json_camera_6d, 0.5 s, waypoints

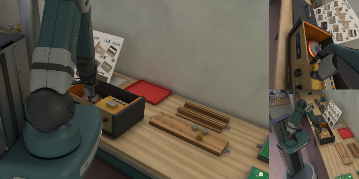R -186 59 1203, 10 91 40, -13 -38 91, 7, tips 6 29 124, 20 59 124, 6 44 70. Base. Camera 722, 5 -88 -48
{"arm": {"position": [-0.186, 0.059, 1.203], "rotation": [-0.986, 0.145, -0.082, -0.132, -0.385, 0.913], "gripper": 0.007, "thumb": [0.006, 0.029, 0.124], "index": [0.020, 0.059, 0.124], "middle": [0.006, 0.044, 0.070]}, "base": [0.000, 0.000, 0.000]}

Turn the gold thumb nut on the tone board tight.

{"arm": {"position": [-0.184, 0.059, 1.202], "rotation": [-0.986, 0.143, -0.080, -0.130, -0.385, 0.914], "gripper": 0.017, "thumb": [0.015, 0.024, 0.124], "index": [0.017, 0.067, 0.125], "middle": [0.006, 0.044, 0.070]}, "base": [0.000, 0.000, -0.001]}
